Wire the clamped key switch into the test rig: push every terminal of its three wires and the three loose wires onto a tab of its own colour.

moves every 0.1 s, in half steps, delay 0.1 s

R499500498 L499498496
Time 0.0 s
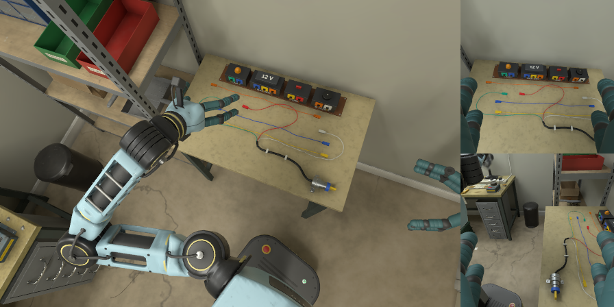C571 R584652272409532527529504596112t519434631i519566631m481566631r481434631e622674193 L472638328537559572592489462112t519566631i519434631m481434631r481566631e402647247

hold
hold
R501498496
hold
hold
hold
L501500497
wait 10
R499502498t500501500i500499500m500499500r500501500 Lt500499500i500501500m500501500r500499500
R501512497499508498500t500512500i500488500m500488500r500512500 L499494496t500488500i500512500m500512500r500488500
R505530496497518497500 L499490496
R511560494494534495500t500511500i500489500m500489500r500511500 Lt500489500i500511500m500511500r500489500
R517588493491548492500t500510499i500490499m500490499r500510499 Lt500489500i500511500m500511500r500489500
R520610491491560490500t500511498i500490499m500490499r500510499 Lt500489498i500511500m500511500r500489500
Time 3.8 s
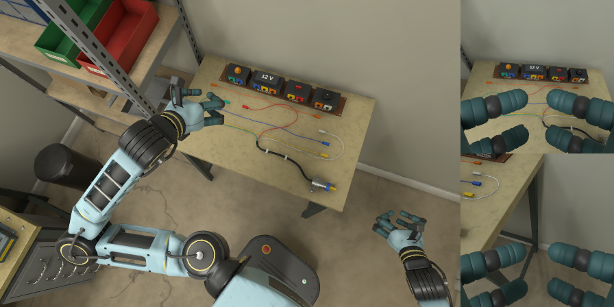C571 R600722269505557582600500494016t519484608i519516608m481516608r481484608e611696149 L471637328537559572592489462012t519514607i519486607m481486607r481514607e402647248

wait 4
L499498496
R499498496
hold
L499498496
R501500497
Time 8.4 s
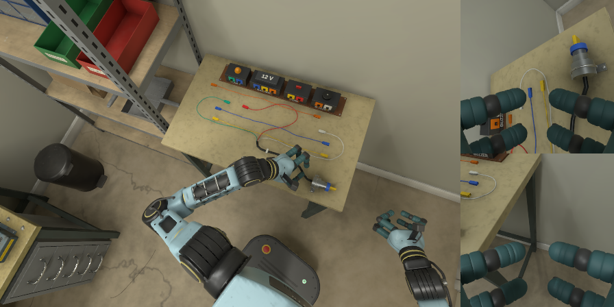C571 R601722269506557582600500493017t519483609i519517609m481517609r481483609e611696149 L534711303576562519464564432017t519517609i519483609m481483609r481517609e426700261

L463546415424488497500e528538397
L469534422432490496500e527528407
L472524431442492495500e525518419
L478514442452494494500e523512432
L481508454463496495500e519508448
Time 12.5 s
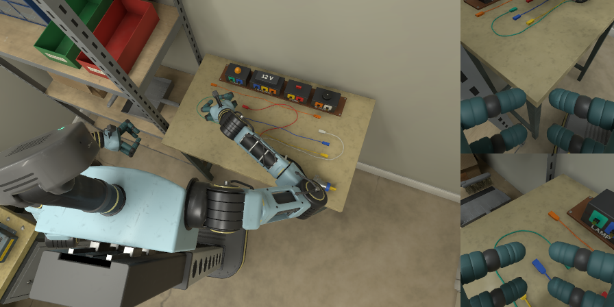C571 R459723373462557573588500547017t519483609i519517609m481517609r481483609e532696276 L389723340578557525531500405017t519517609i519483609m481483609r481517609e339709252

hold
hold
hold
R509500501500492500500
R524504503501480502500
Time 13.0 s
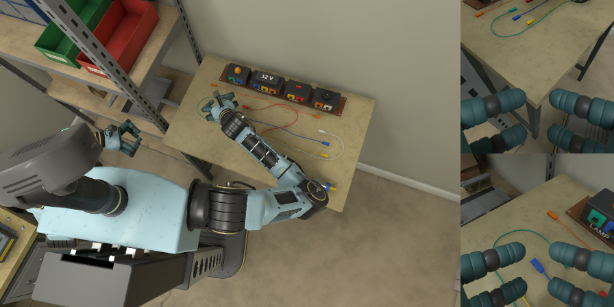C571 R460723373462557573588500547017t519483609i519517609m481517609r481483609e532696276 L389723340578557525531500405017t519517609i519483609m481483609r481517609e339709252

R545508509503464501500
R561510512503452503500
R577510520503448503500
R588512525504448505500e523452514
R586514527506450506500
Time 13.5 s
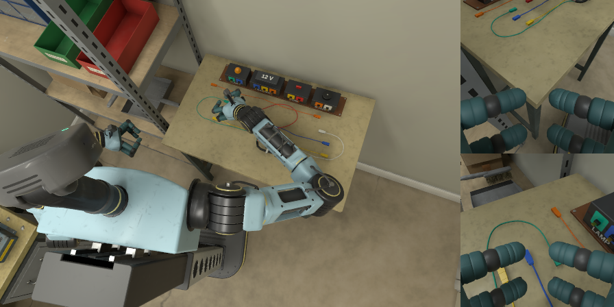C571 R468725374445557561574500567018t519483609i519517609m481517609r481483609e541683278 L390723340578557525531500405017t519517609i519483609m481483609r481517609e339709252

R574522523506452506500
R558530517506458506500
R541532510506472505500
R525528507503482503500
R513518500
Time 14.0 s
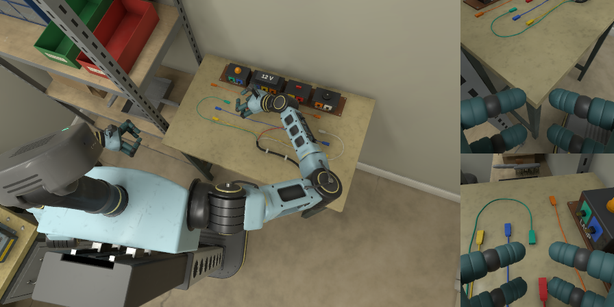C571 R483730379427553543550500586018t519483609i519517609m481517609r481483609e539686282 L390722340578557525531500405017t519517609i519483609m481483609r481517609e339709252

R504508499
hold
hold
hold
R499504498
R499510498
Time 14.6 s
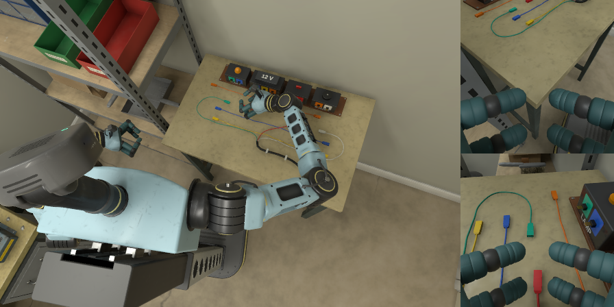C571 R484733379425552540547500588018t519483609i519517609m481517609r481483609e537687283 L390722340578557525531500405017t519517609i519483609m481483609r481517609e339709252

R499522498500502500500
R499530498
R499536498
R499536498500502500500
R499530498
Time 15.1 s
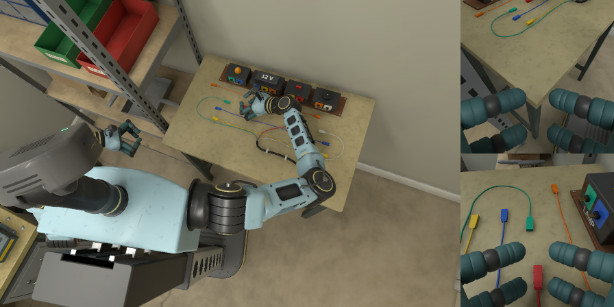C571 R484737379425552540548500588018t519483609i519517609m481517609r481483609e536689283 L390722340578557525531500405017t519517609i519483609m481483609r481517609e339709252

R499522498
R499512498
hold
hold
hold
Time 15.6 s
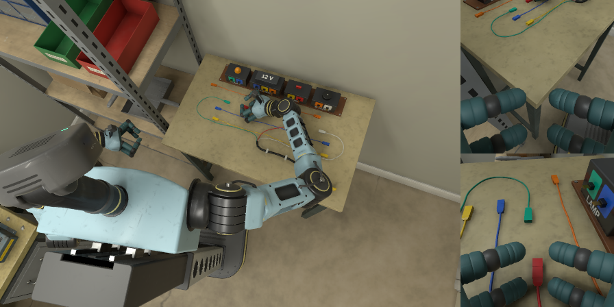C571 R484742379425552541548500588018t519483609i519517609m481517609r481483609e534691283 L390722340578557525531500405017t519517609i519483609m481483609r481517609e339709252

R501502497t500505500i500495500m500495500r500505500
hold
Rt500505500
Rt500505500i500495500m500495500r500505500
Rt500505500i500495500m500496500r500504500
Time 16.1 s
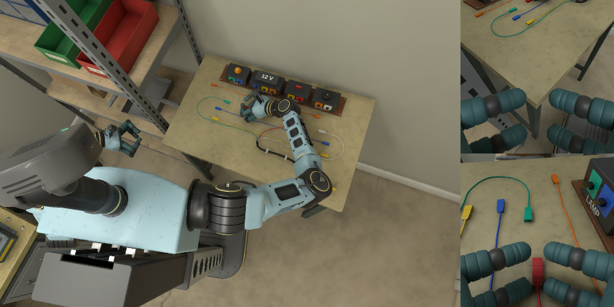C571 R485742379425552541548500588008t519488609i519513609m481513609r481487609e535691283 L390723340578557525531500405017t519517609i519483609m481483609r481517609e339709252

Rt500505500i500495500m500496500r500504500
Rt500505500i500495500m500496500r500504500
Rt500504500i500495500m500496500r500504500
Rm500496501r500504501
R499500498t500501500i500499500m500498501r500502501
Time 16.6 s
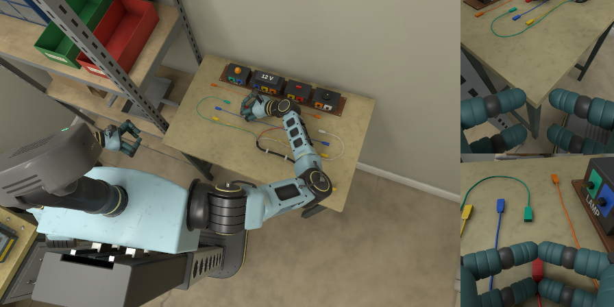C571 R485742379425552541548500588000t519494610i519507610m481508608r481492608e535691283 L390723340578557525531500405017t519517609i519483609m481483609r481517609e339709252

R499496498500502500500t500502498i500498498m500498499r500502499
R501490497500504500500
R511474494500514500500i500497497
R524460488502526499500
R542456480502544499500
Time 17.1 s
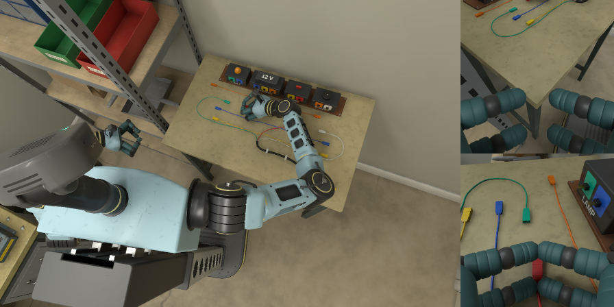C571 R486740379427553544552500585000t519495609i519507609m481508609r481492609e536690282 L390723340578557525531500405017t519517609i519483609m481483609r481517609e339709252

R555462474500558500500t500501499i500498498
R562474472500564500500
R565486473500566500500
R559492475503558501500t500501499
R544492480503544503500i500499499
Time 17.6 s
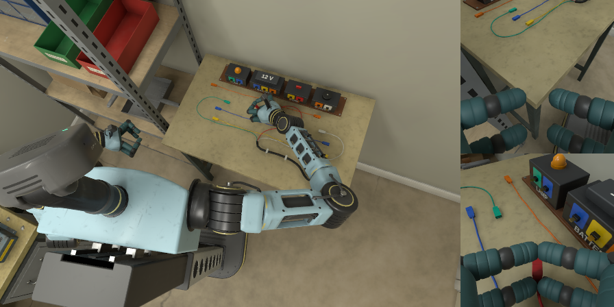C571 R498734374452554569582499557000t519494609i519507609m481508609r481492609e545677270 L390722340578557525531500405017t519517609i519483609m481483609r481517609e339709252

R531492484503534503500t500500499e505486469
R527496485501530502500
R530498488501530502500
R540498487502538499500t500501499
R555498483502552499500
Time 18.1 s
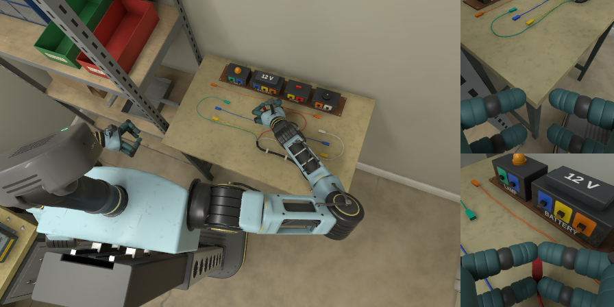C571 R506734372469553579593501536000t519494609i519507609m481508609r481492609e547673263 L390722340578557525531500405017t519517609i519483609m481483609r481517609e339709252

R574498477501566497500
R589498470499576498500
R593500469499578498500e402612430
R588502474500574500500i500498498e402600455
R579504486500566500500e415584485
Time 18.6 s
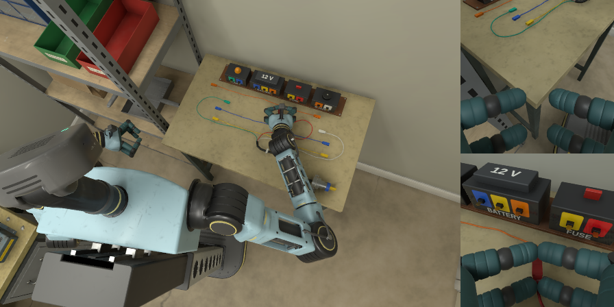C571 R521733367507553585600500492000t519494608i519507609m481508609r481492609e534692247 L390722340578557525531500405017t519517609i519483609m481483609r481517609e339709252

R566504502500552500500i500498499
R550504513500536500500
R533502519
R519502519499510498500
R510500520
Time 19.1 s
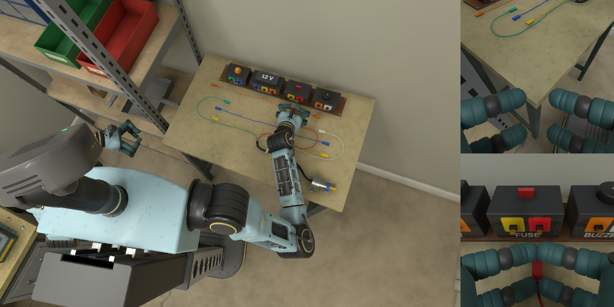C571 R534734368531553579593500463000t519494608i519507609m481508609r481492609e522704248 L390722340578557525531500405017t519517609i519483609m481483609r481517609e339709252

R509498520
R506498519
R504500513
R502500508
hold
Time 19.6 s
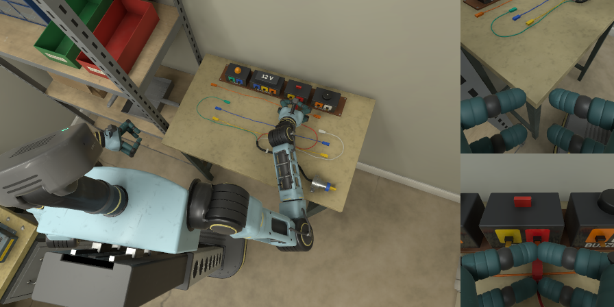C571 R536734372533553578592499462000t519494608i519507609m481508609r481492609e522705252 L390722340578557525531500405017t519517609i519483609m481483609r481517609e339709252

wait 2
R501498502
R501496504500498500500
R502496506
R502498506
R505498509
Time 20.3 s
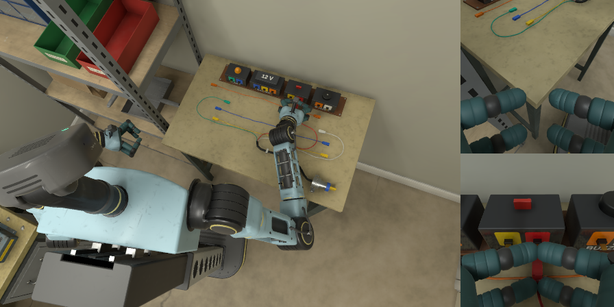C571 R536734373532553579593500462000t519494608i519507609m481508609r481492609e523705253 L390722340578557525531500405017t519517609i519483609m481483609r481517609e339709252

R506498511504500499500
R505496509511500496500
R501496504520500491500e470518486
R500496500528500489500
R498498501530500488500
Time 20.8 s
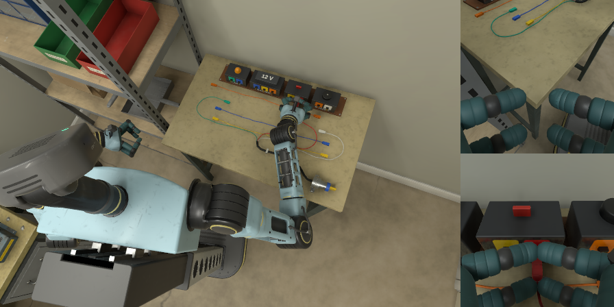C571 R537734374533548581593500462000t519494608i519507609m481508609r481492609e521706253 L390722340578557525531500405017t519517609i519483609m481483609r481517609e339709252

R501498504522500491500
R504500511
R509500520
R512500530
R513500529502500499500
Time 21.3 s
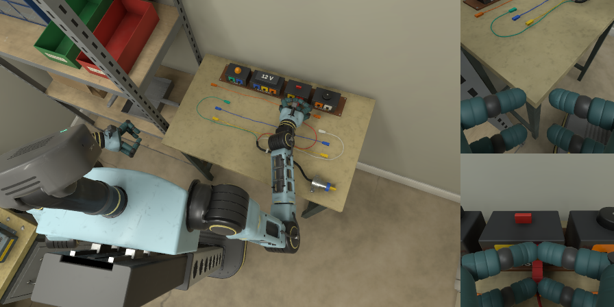C571 R537733375535535587593500462000t519494608i519507609m481508608r481492608e514711251 L389722339578557525531500405017t519517609i519483609m481483609r481517609e339709252

hold
R505500509e504500505
R499500498r500502501e500498494
R497502490e498498486
R494502489m500498500
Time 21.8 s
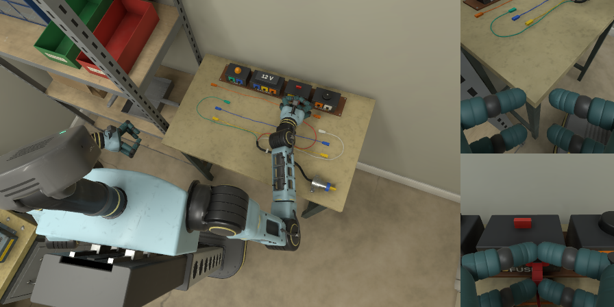C571 R538733376535535587593500463000t519494608i519507609m481508607r481492607e515711253 L389722339578557525531500405017t519517609i519483609m481483609r481517609e339709252

R495502491
hold
hold
hold
R499498498t500504498i500495497m500495497r500505497
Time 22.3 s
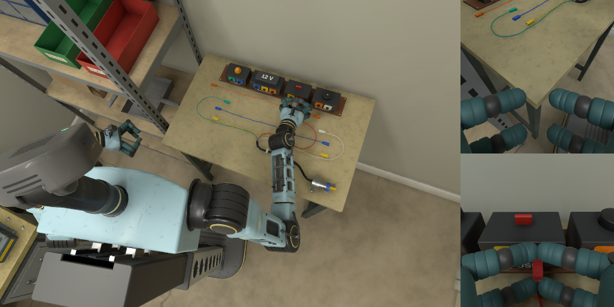C571 R538733375535534587593500463000t519494608i519507609m481508609r481492609e514711251 L390722340578557525531500405017t519517609i519483609m481483609r481517609e339709252

R499498498t500503499i500496498m500497498r500503498
Rt500502499i500497498m500499498r500501498
R500498500t500496500i500503500m500503500r500496500
R501498502t500490500i500508500m500508501r500491501
Rt500489501i500510501m500510502r500490502
R499496496496500501500m500508501r500492501
R496490489490500503500i500505500
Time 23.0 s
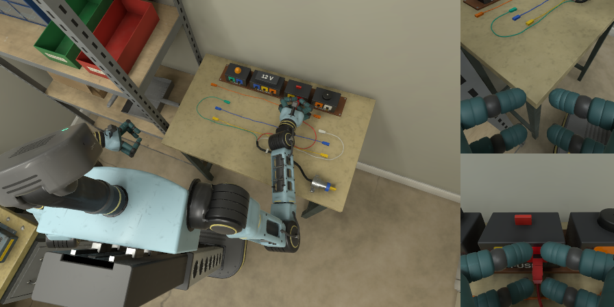C571 R538733375535534587593500463009t519487609i519512609m481513609r481487609e514711251 L390722340578557525531500405017t519517609i519483609m481483609r481517609e339709252

R490480480480500509500i500502500
R478468471467500515500
R454464475461500516500e564458518
R426470490466498513500
R399480513478498509500
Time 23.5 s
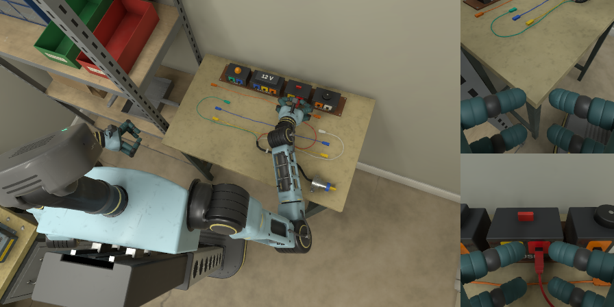C571 R535729372533549581593500462017t519483609i519517609m481517609r481483609e522705251 L390722340578557525531500405017t519517609i519483609m481483609r481517609e339709252

R381490535490498503500e462538566
R369496550500498500500e441548573
R363498558506498498500e427548575
R361498558508498498500e419544576
R359498559510498497500e412538574
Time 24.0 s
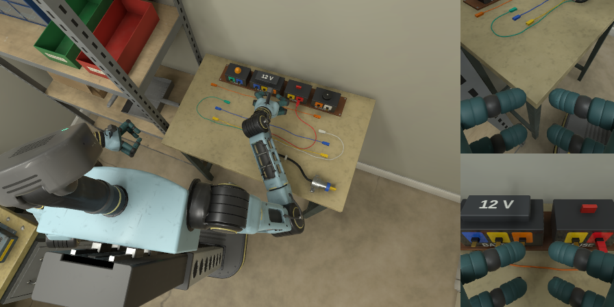C571 R511727378531557576593499463017t519483609i519517609m481517609r481483609e516711264 L390723340578557525531500405017t519517609i519483609m481483609r481517609e339709252

R359498559510498497500e410530573
R359498559510498497500e409520571
R361498558510496497500e409512571
R361500558510496497500e408502569
R365502557510496499500e410496566
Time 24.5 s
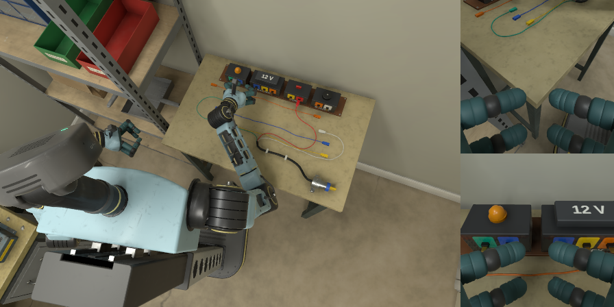C571 R483727391532551580593499463017t519483609i519517609m481517609r481483609e497717280 L389723340578557525531500405017t519517609i519483609m481483609r481517609e339709252

R368504554508498500500e413488563
R385516547508498500500
R405530538508498498500
R431538528
R457538516504498499500
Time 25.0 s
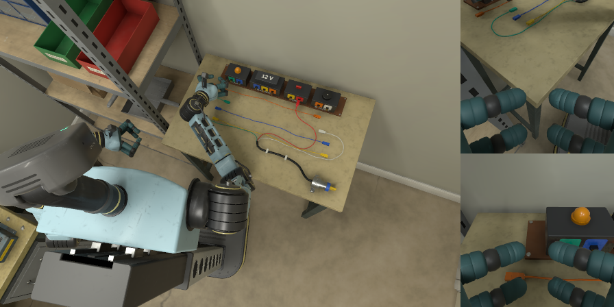C571 R457729403532546583593500464017t519483609i519517609m481517609r481483609e480715293 L389723340578557525531500405017t519517609i519483609m481483609r481517609e339709252

R477528507
R492518500
R497508499501498502500
hold
hold
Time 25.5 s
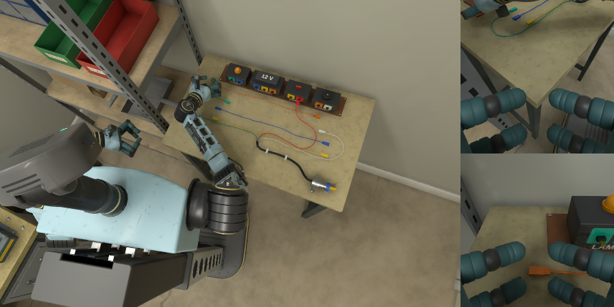C571 R451735405532544584594500465017t519483609i519517609m481517609r481483609e476714295 L389723340578557525531500405017t519517609i519483609m481483609r481517609e339709252

hold
hold
hold
R504498499
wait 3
R506502506t500505500i500495500m500495500r500505500
R509508516
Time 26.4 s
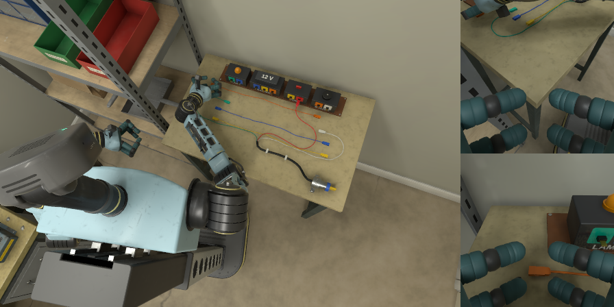C571 R451735405531544584594500466017t519483609i519517609m481517609r481483609e476714294 L389723340578557525531500405017t519517609i519483609m481483609r481517609e339709252

R513514529t500505500i500495500m500495500r500505500
R513520536t500505500i500495500m500495500r500505500
R512524532t500505500i500495500m500495500r500505500
R509526522t500505500i500495500m500495500r500505500
R507520510t500505500i500495500m500495500r500505500
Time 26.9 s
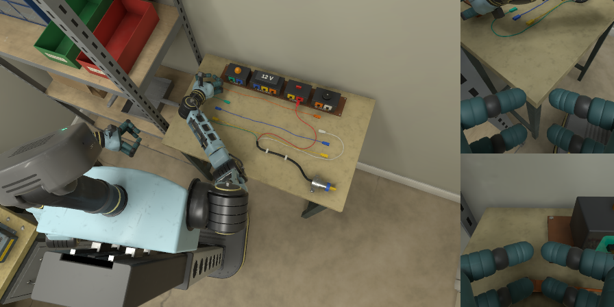C571 R453738411531544584594500465003t519490610i519510609m481510609r481489609e475712298 L389723340578557525531500405017t519517609i519483609m481483609r481517609e339709252

Ri500495500m500495500r500505500
R501506497t500504496i500494495m500494496r500506496
R500506494500502500500t500507494i500490492m500491493r500509493
R491506484500504500500t500504497i500495496m500496497r500505497
R482504470500508500500t500502499i500498499m500498499r500502499
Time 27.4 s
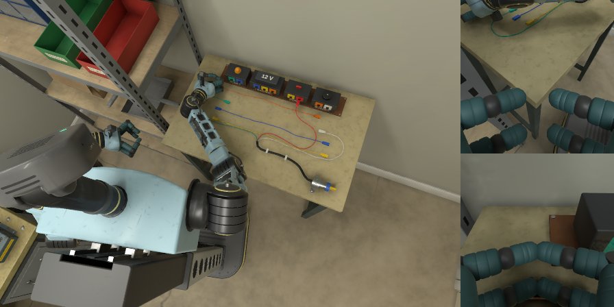C571 R454740412531544584594500465000t519495609i519506609m481506608r481494609e475711300 L389723340578557525531500405017t519517609i519483609m481483609r481517609e339709252

R472504458500510500500t500501500m500499500e484506484
R470504457500510500500t500501499i500498498m500499499r500501499e483506486
R475498466500508500500i500498498e489502493
R485492478500506500500m500499499e497500499
R494486489t500501499
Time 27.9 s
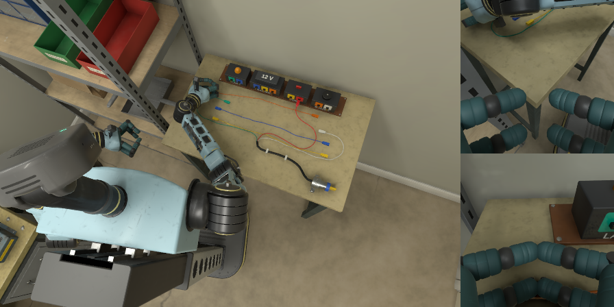C571 R449740406536544582592500460000t519494609i519507609m481506608r481493608e472712297 L389723340578557525531500405017t519517609i519483609m481483609r481517609e339709252

R501480496i500498498
R502482499
Ri500499499
hold
hold
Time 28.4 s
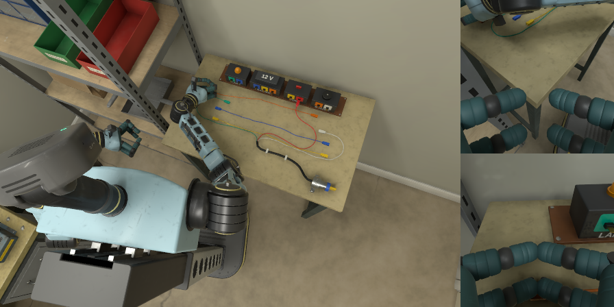C571 R448737405537544582591500459000t519494609i519507609m481506608r481493609e472712298 L389723340578557525531500405017t519517609i519483609m481483609r481517609e339709252

hold
R501498496499492498500t500499499i500500499m500500499r500500499
R501498496497482499500t500494500i500505500m500505500r500495500
R502498493495466497500t500489500i500510500m500510500r500490500
R502498493493450498500t500489501i500511501m500511501r500489501
R501496491493438498500r500492501e591512477
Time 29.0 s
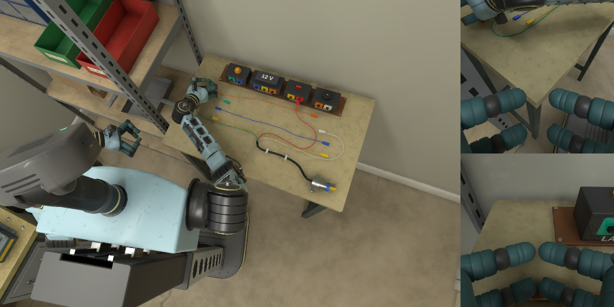C571 R448737405530545584594499467005t519489609i519511609m481510608r481490608e475713296 L389723340578557525531500405017t519517609i519483609m481483609r481517609e339709252

R501494491491430497500t500497500i500504500m500504500e607500487
R501494489491426497500i500501500m500501500r500499500e618484501
R500492492491426497500e622468514
R500492492491424497500e622450529
R500494492489424497500t500501500i500499500r500501500e618432542
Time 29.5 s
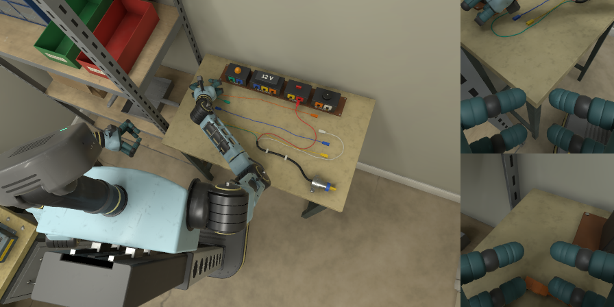C571 R447737403491550586599495513020t519482609i519518609m481518609r481482609e496713294 L389722340578557525531500405017t519517609i519483609m481483609r481517609e339709252

R502494493489424497500e611414553
R502494493489424497500
R505494494489426497500
R508494498489428497500
R508492500489430497500
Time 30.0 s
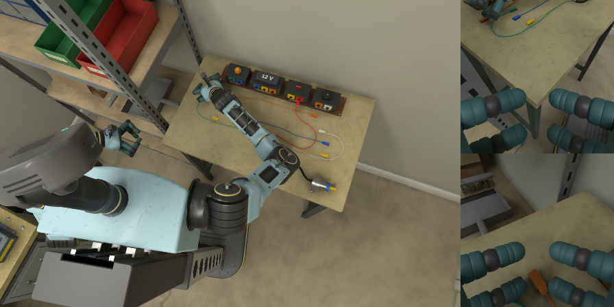C571 R445737401451557566578495562018t519483609i519517609m481517609r481483609e517697304 L389723340578557525531500405017t519517609i519483609m481483609r481517609e339709252

R504488501491434499500
R499486498494444500500
R495488497494458502500
hold
hold
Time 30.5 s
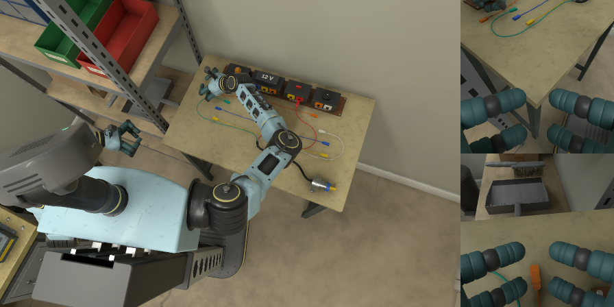C571 R445736401430561537546499589018t519483609i519517609m481517609r481483609e516688312 L389723340578557525531500405017t519517609i519483609m481483609r481517609e339709252

R499498496500496500500
hold
hold
hold
R504508499500496500500
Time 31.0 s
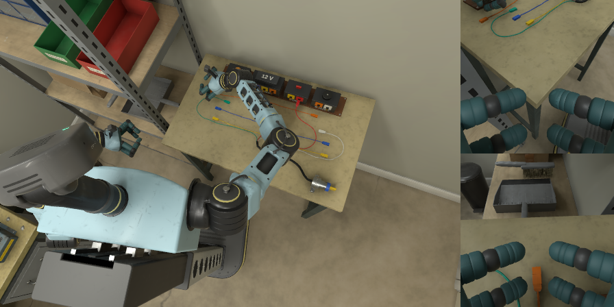C571 R445735401428561533541500591018t519483609i519517609m481517609r481483609e515688313 L389723340578557525531500405017t519517609i519483609m481483609r481517609e339709252

R506518498500494500500
R506530498500492500500
R505536496500492500500
R503532497
R501524497500496500500
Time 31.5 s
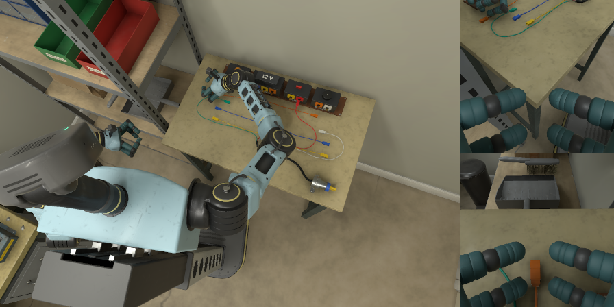C571 R446740400427561529537500593018t519483609i519517609m481517609r481483609e512690314 L389723340578557525531500405017t519517609i519483609m481483609r481517609e339709252

R501514497
hold
hold
hold
Rt500505500i500495500m500495500r500505500
hold
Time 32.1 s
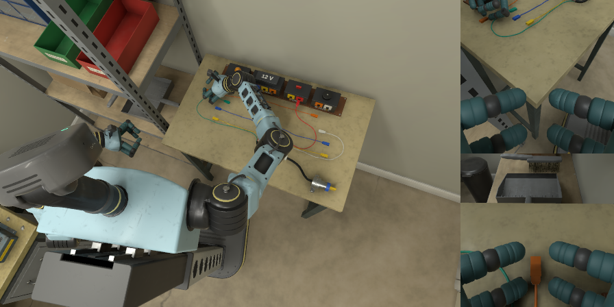C571 R446742400426561528536500593018t519483609i519517609m481517609r481483609e510691314 L389723340578557525531500405017t519517609i519483609m481483609r481517609e339709252

Rt500505500i500495500
Rt500505500i500495500m500495500r500505500
Rt500505500i500495500m500495500r500505500
Rt500505500i500495500
Rt500505500i500495500m500496501r500505501
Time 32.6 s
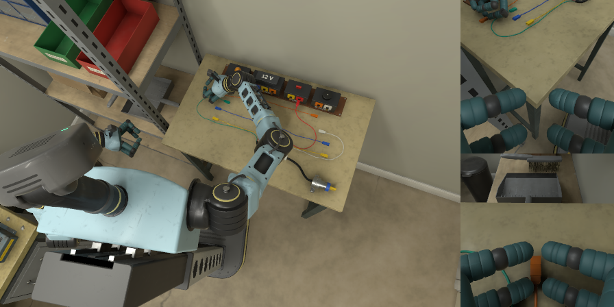C571 R446742400426561528536500593004t519490609i519511609m481511609r481490609e510691314 L389723340578557525531500405017t519517609i519483609m481483609r481517609e339709252

Rt500504500i500495500m500496501r500504501
Rm500496501r500504501
Rt500501499i500498498m500499499r500501499
R499502496t500501498i500498497m500498498r500502498
Rr500502497
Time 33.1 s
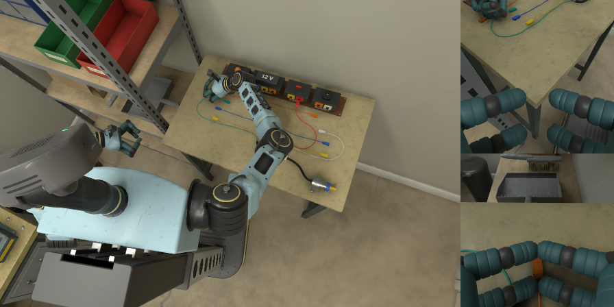C571 R446742400426561528536500593000t519494610i519507610m481508610r481493610e511690314 L390722340578557525531500405017t519517609i519483609m481483609r481517609e339709252

Rm500498498r500502498
hold
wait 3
R501496496
R503490491
R514480479500502500500
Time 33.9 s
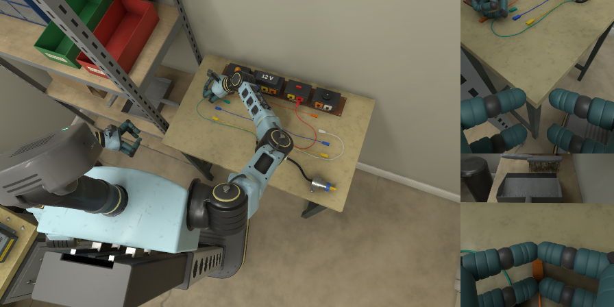C571 R446742400426561528536500593000t519494609i519507609m481509609r481493609e511691314 L389723340578557525531500405017t519517609i519483609m481483609r481517609e339709252

R530472463500506500500
R558474446500508500500
R585480436500508500500
R607488435500508500500
R619492437500506500500e578476423
